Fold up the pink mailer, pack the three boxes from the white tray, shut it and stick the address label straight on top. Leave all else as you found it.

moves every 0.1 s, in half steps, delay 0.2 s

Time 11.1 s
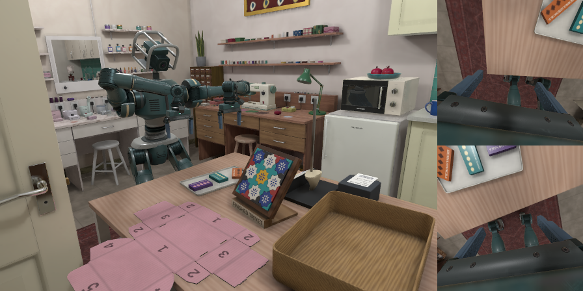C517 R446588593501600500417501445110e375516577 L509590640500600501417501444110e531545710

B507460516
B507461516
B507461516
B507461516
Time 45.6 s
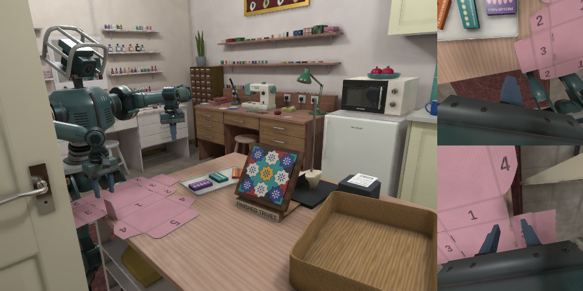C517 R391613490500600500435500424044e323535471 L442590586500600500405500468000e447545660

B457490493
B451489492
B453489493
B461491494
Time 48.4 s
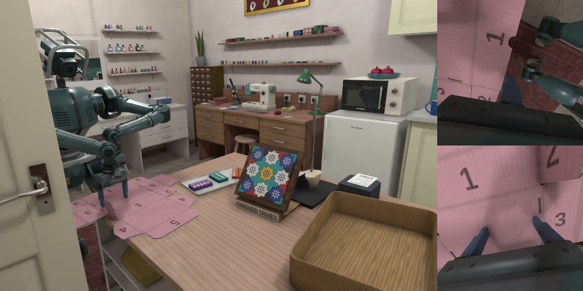C517 R388636518498600498436498423092e323549497 L373633570500600500422500562000e422565625

R493538499 L504516498
hold
hold
hold
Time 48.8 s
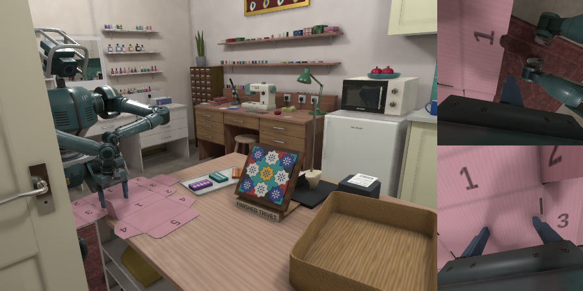C517 R388636518501600499436500423092e323550497 L372637571500600500423500564000e421567625

hold
hold
L506500495
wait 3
L508508498
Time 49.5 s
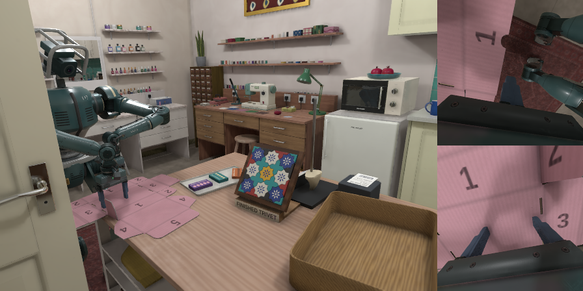C517 R388636518501600500436500423092e323550497 L372637570500600500423500564000e421567625

L513514500
L515510495
L516504488
hold
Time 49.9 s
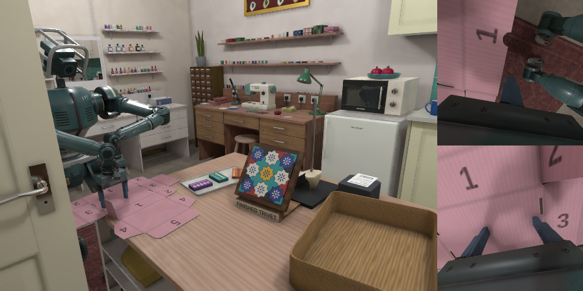C517 R388636518501600500436500423092e323550497 L374639570500600500423500564000e421568626

L505502496
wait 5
L502504499
hold
hold
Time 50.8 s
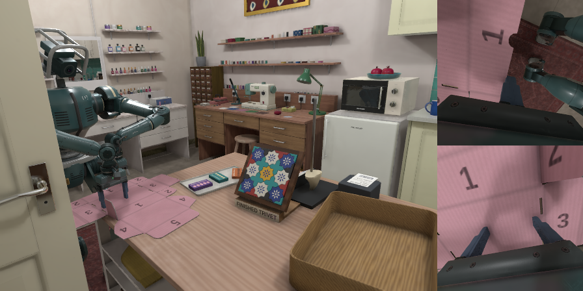C517 R388636518501600500436500423092e323550497 L375639569500600500423500564000e421568626

hold
L503502496
L505502496
hold
hold
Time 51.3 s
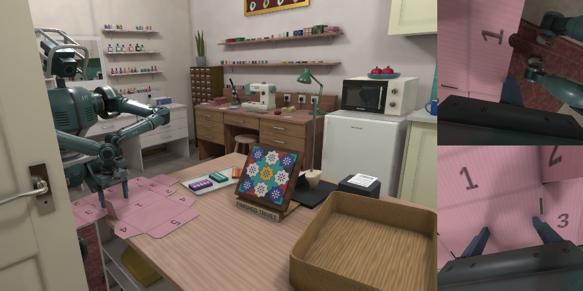C517 R388636518501600500436500423092e323550497 L375639569500600500423500564000e421568626

hold
L505502496
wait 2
R489538501498498505500 L508500494
R487538500498494505500 L511496490
L513490490
L513484490
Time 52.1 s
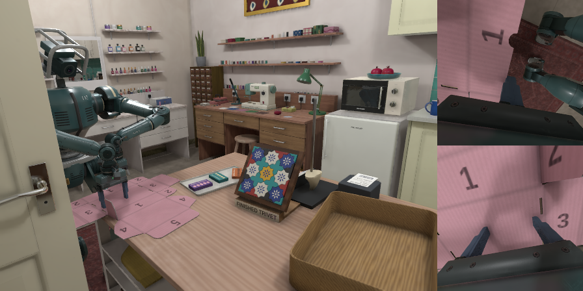C517 R388636518501600499436500423092e323550497 L376638569499600501423499564000e421568626

R486538502 L511480490
L512478488
L514476487
L516472486
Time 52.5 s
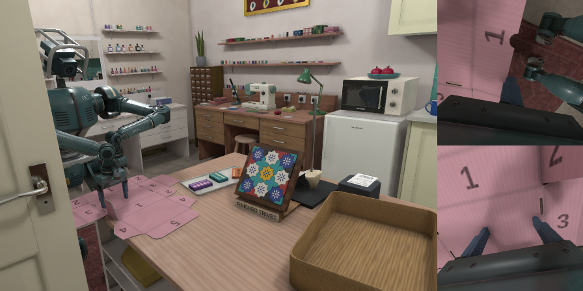C517 R388636517501600499436500423092e322550497 L376635569499600501423499564000e422566626

L518470483
L520468482
L523470478
L525472477
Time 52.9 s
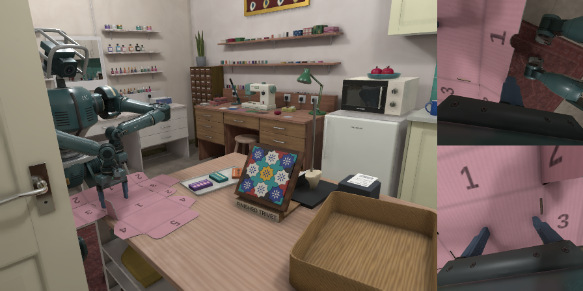C517 R388636517502600499436500423092e322550497 L378629567499600501424499564000e422563626

R483538501 L527476477
L528480476499500498500
L529484473
L528490474
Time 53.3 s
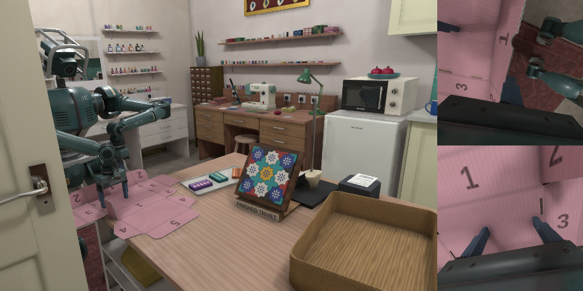C517 R388636517502600499436500423092e322550497 L382624564499600501423499564000e423560625

L518496483
hold
hold
hold
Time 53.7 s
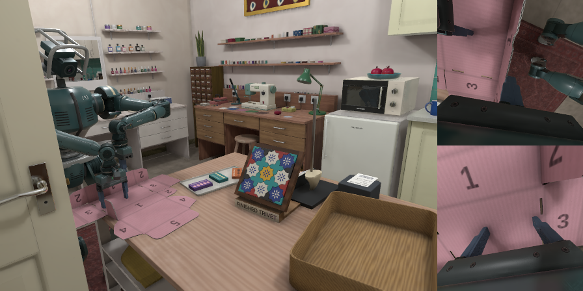C517 R388636517502600499436500423092e322550497 L386621560500600501424500564000e423558624

L528506476493502494500e499494498
L551512458488502488500e500490496
L553524458489500485500e498500492
L545534464489500485500
L535538470490500489500
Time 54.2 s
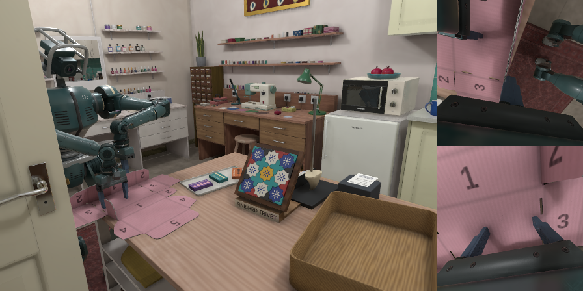C517 R388636517502600499436500423092e322550497 L393622555506600495424508565000e422557623

L527538478
L521536484
L517538485
L515538489
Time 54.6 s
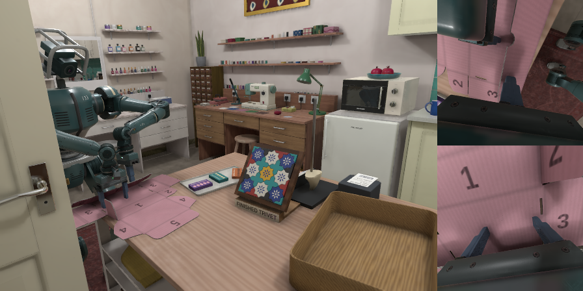C517 R388636517502600499436500423092e322550497 L399628550511599490425515564000e422560622

L513538490
L508528494
hold
hold
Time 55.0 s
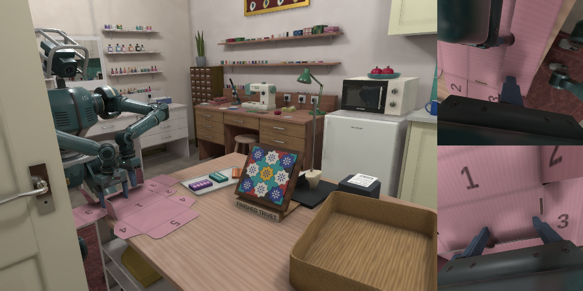C517 R388636517502600499436500423092e322550497 L400632549512599490425515564000e421562621

hold
hold
L491490509496500497500
L472462526495500494500
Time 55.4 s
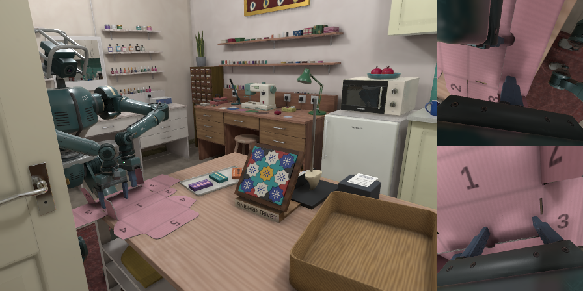C517 R388636517502600499436500423092e322550497 L400632549512599490425516564000e421562621

L451466547494500492500
L441482558492500493500
L440500566492500493500e507498525
L450512568494500492500
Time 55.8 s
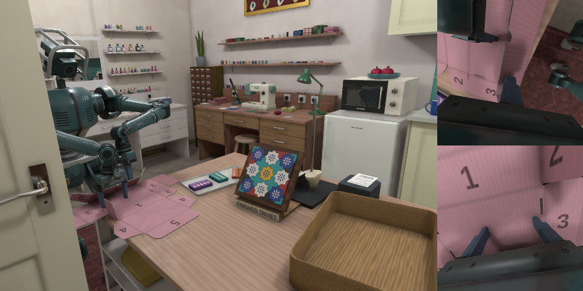C517 R388636518501600499437500423092e322550497 L393626556518597485426523563000e423560626

L486526569494500492500
L524536566495500494500
R485538501 L550532545
L562524519
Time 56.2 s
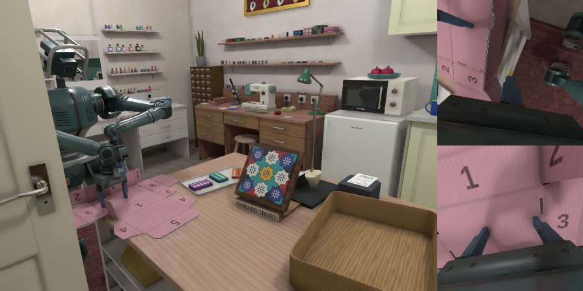C517 R388636518501600499437500422092e322550497 L385628569524595480428531562000e424561632

L571512500500500500500
L574504488
L564500472498500501500e502482510
L551498458497500504500
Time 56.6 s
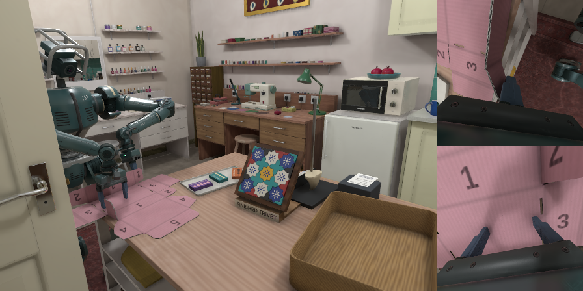C517 R388636518501600499437500422092e322550497 L397633576525595479428533561000e425561646

L534494444501500513500
L516492435505502524500
L495492434505504531500
L478496439507504534500
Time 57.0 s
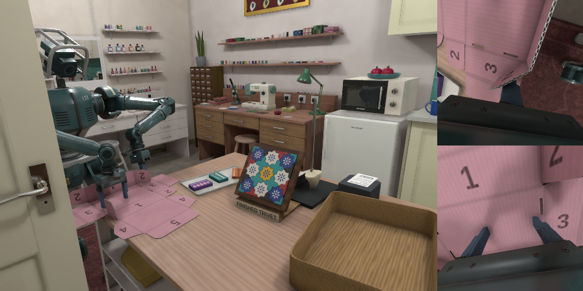C517 R388636518501600499437500422092e322550497 L409632568520596478427529561000e426558645

L466504452509504533500
L459510464507504530500
L459512479502502519500
L463510491499500507500
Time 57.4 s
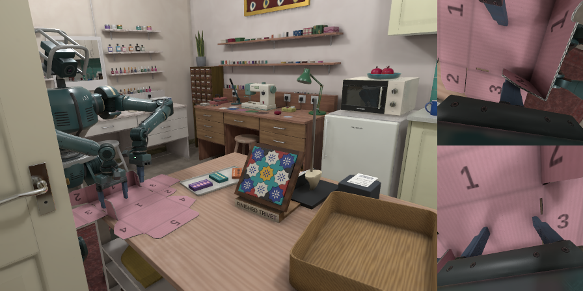C517 R388636518501600499437500422092e322550497 L405631555495599484424507565000e425559634

L470508497499500503500
L478506499
hold
hold
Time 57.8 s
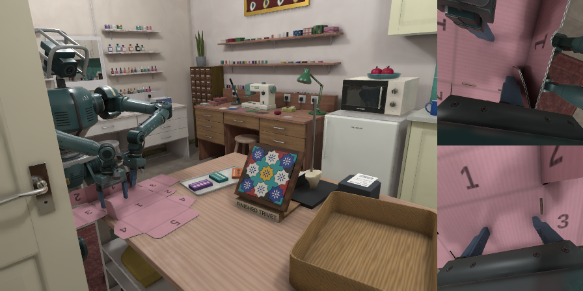C517 R388636518501600499437500422092e322550497 L396633552487598484424500565000e423562630

L502504499
hold
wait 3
L502504499
hold
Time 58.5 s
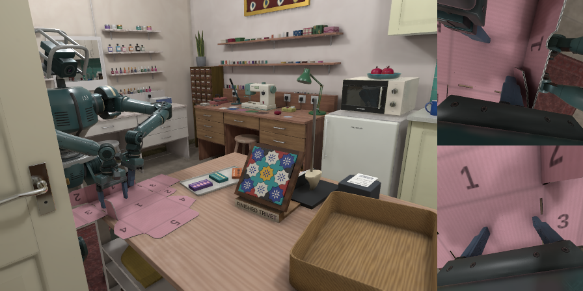C517 R388636518501600499437500422092e322550497 L395633553487598484424500565000e423562630

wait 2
L536504507508500494500
L571506515517498485500e501480493
L582504524520498482500e502476495
L576500531521494484500e503480501
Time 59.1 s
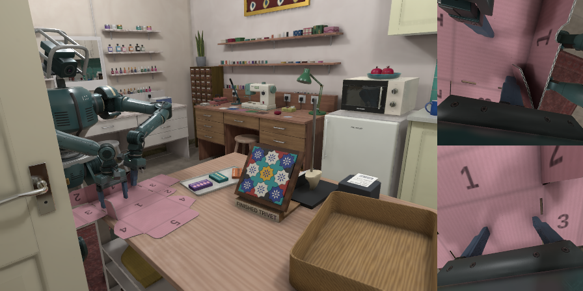C517 R388636518501600499437500422092e322550497 L400633554490599488424500565000e424562630

L568496519514472491500e503486505
L560492501505448497500e502490504
L557490493502438499500
L557490493500436500500
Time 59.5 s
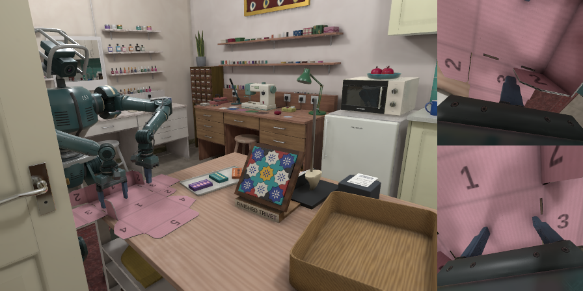C517 R388636518501600499437500422092e322550497 L416633559500600500415500552000e424558630

L557490493500436500500
L554492492501436502500
L553496491500438500500
L552500489500438500500e497498488
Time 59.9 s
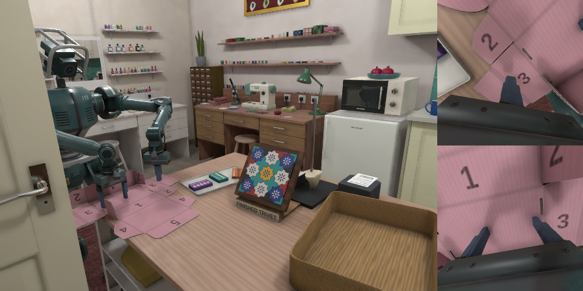C517 R388636518501600499437500422092e322550497 L428630558500600500400500506000e424557630

L550508488500438500500e496500478
L548514484500438500500
L546520481500436500500
L539524480500440500500
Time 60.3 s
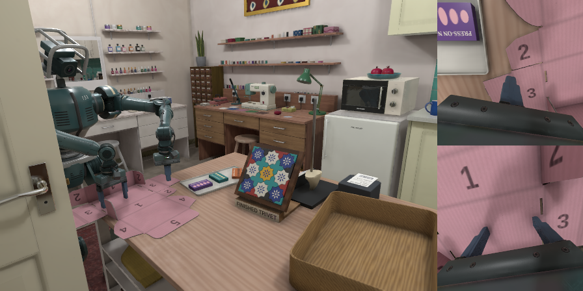C517 R388636518501600499437500422092e322550497 L440630556500600500412500453000e423558626

L528522485500454500500
L519518489500470500500
L509524491500484500500
L501530493
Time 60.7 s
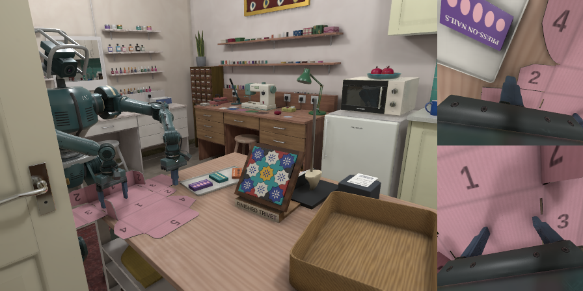C517 R388636518501600499437500422092e322550497 L447634553500600500434500425000e421562620

L500522496
hold
hold
L503508496
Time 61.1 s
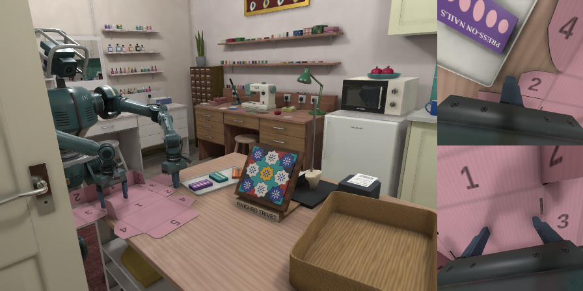C517 R388636518502600499437500422092e322550497 L447637552500600500436500423000e420563619

L504504494
L499502487
L492502484
hold
hold
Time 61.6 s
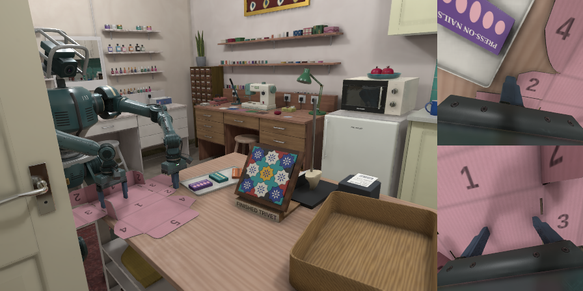C517 R388636518501600499437500422092e322550497 L446637550500600500436500423000e419563617

L497496495
L497488493
L496482491e502484499
L494480492e504482498
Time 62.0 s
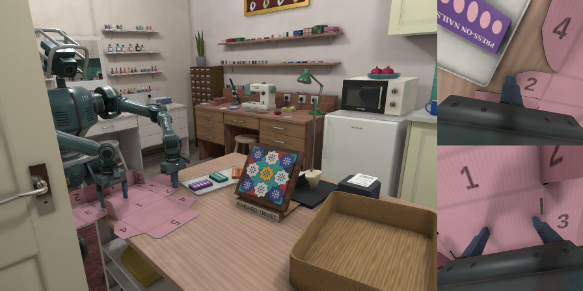C517 R388636518501600499437500422092e322550497 L446636550501600500436500423000e419563617

L492478488
L491476486
L488474484
L487476482
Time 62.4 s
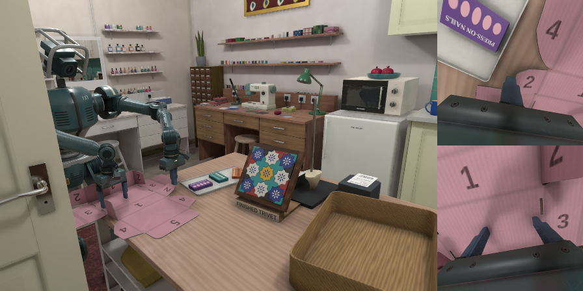C517 R388636518501600499437500422092e322550497 L445631549501600500436501423000e420560617

L484478479
L483478477
L479482474
L477488471
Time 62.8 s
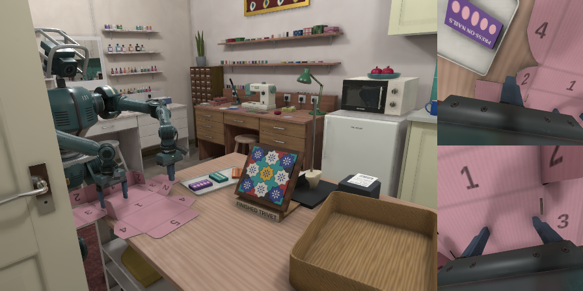C517 R388636518501600499437500422092e322550497 L442624546501600500436501423000e419556615

L474496468
L473502466
L473504466494502496500
L472510464489502490500e499494498
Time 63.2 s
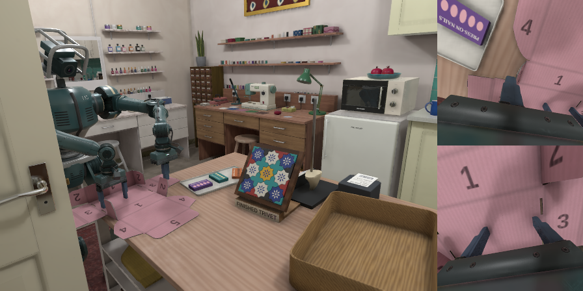C517 R388636518501600499437500422092e322550497 L438622541500600500436500423000e418556612

L471522461488500488500
L470532459488500488500
L472540464489500492500
L478542473493500494500
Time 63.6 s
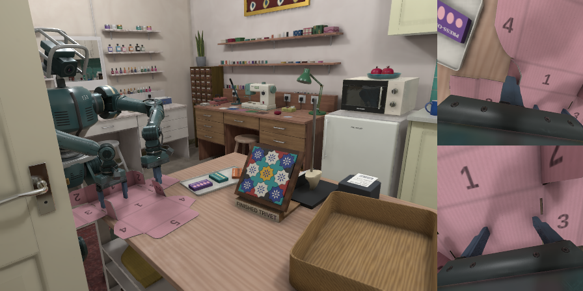C517 R388636518501600499437500422092e322550497 L431624533508599492435499424000e417556610

L484544481
L491540486
L497526493
hold
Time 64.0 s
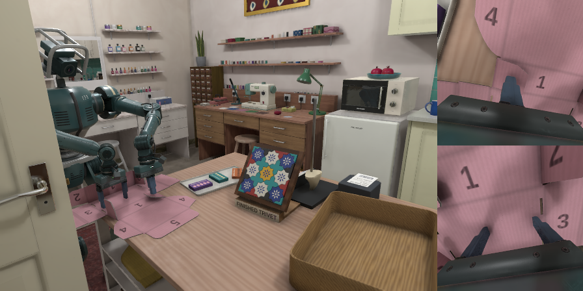C517 R388636518501600499437500422092e322550497 L426634527512598488435498424000e414561606

hold
L520476486495500494500
L538450473492500488500
L554450468489500485500
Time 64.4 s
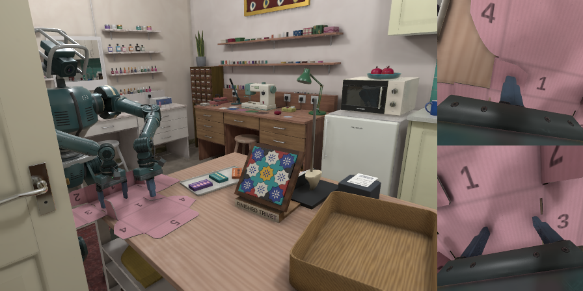C517 R388636518501600499437500422092e322550497 L427632526514598486435499424000e414561606

L560468472489500485500e498482492
L563496497489500485500e510492513
L552518522490500487500e522504538
L522520532494500492500e523502540
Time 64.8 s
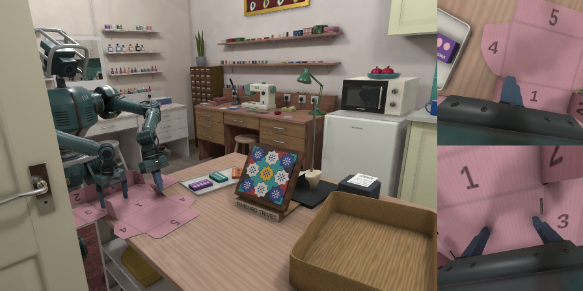C517 R388636518501600499437500422092e322550497 L438624521524595479435499424000e414557605

L490508527
L478498519
L481492516
L481490516
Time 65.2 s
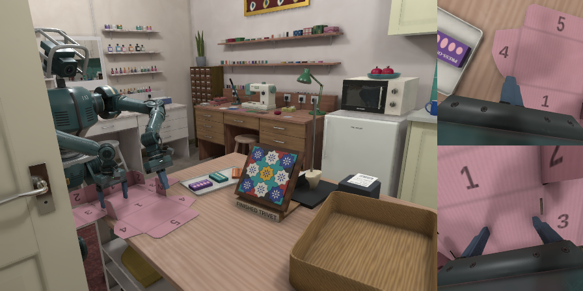C517 R387636518501600500438500422092e322550497 L440626528529592475435500424000e419556614

L479488516
R489538496 L475488518
L474488521
L470492521
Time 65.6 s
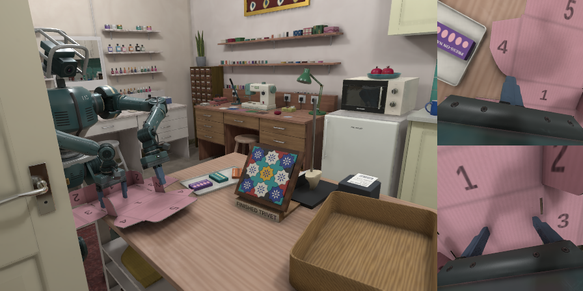C517 R387636518501600500439500421092e322550497 L436622532530592474435500424000e421553618

L467496520
L462504518
L461508516e503490505
L458516513
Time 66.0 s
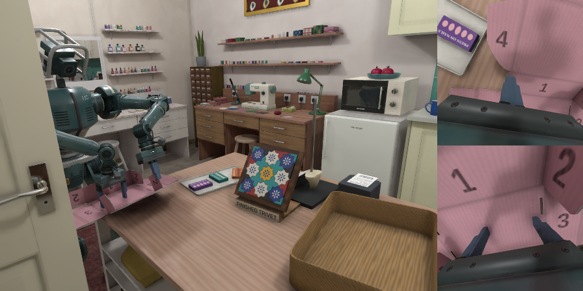C517 R387636518501600500440500420092e322550497 L431618535531592474435500424000e422551622

L459524511
L463532511
L472536511
L481538511
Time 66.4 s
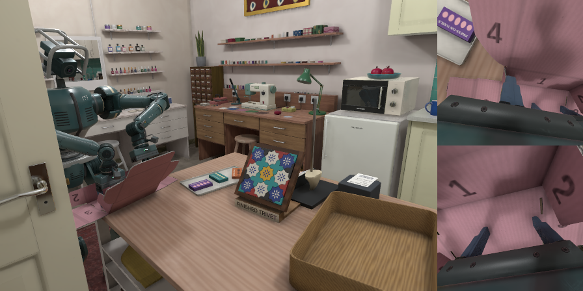C517 R387636518501600500440500420092e322550497 L424617537531591473435500424000e422549622

L487538510
L495538509
hold
hold
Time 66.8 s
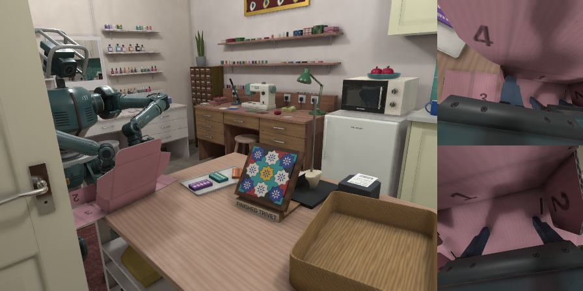C517 R387636518501600499440500420092e322550497 L419618538530591473435499424000e422550622

L499536512
L492538517
L491540519
L495540518
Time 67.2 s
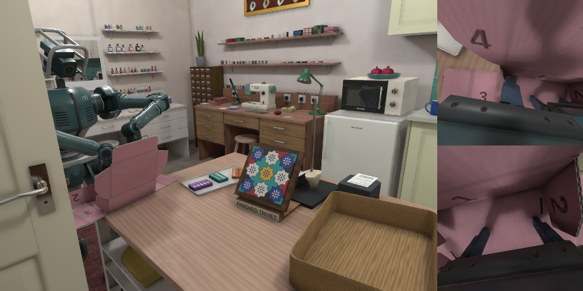C517 R387636518501600499440500420092e322550497 L418618539530592473435499424000e422550622

L500536513
L506532508505498502500
L510530507
hold
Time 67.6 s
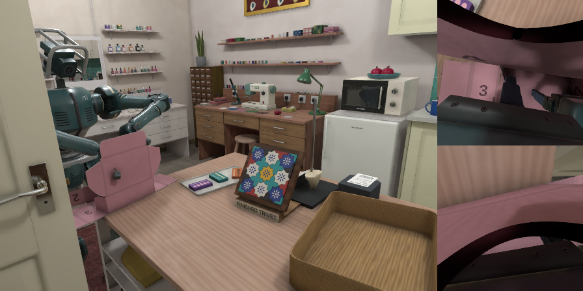C517 R387636518501600499439500421092e322550497 L415620541529592474434499425000e423551624

hold
hold
R491516495 L512534501
R490492493498504505466e498482501 L513538499
R487452495497502504500
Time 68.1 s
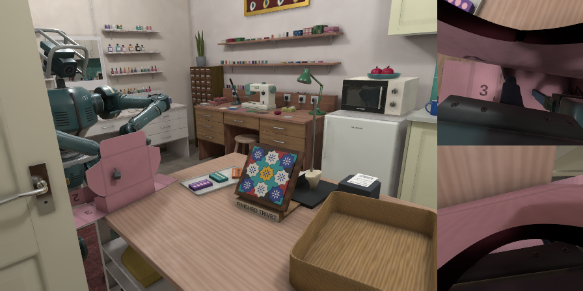C517 R387636518501600499439500421092e322550497 L415620542529592474434499425000e423551624

R487412500497500499500
R480402500496500497500
R471410500496500497500
R445440506498500496500
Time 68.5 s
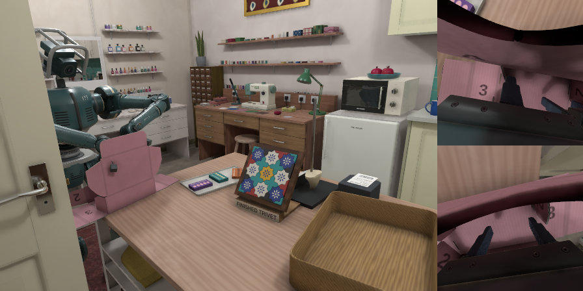C517 R383623518501600498438499421068e317539494 L416620541529592474435499424000e423551623

R419470511
R407492513499500498500e428474474
R403502515498500496500e428480478
R401508515
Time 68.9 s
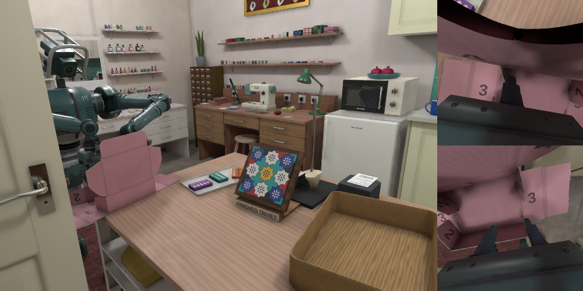C517 R369610520504600496438499421058e302531488 L416620541530592474435500424000e423551623

R404512512499500498500
R418536505498500496500
R437562498
R463584491499500498500
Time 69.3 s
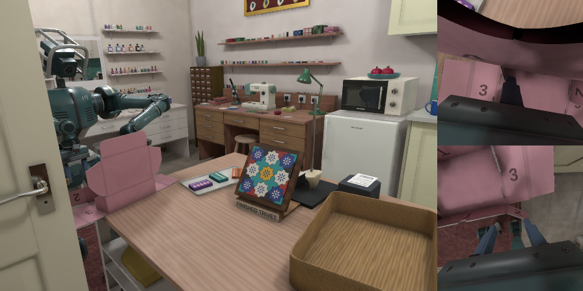C517 R350612523507600494438500421058e289530485 L416620541530592474435500424000e423551623

R485592478e490562489
R498566457499500498500e476548491
R504534438e460534494
R513514430e463526497
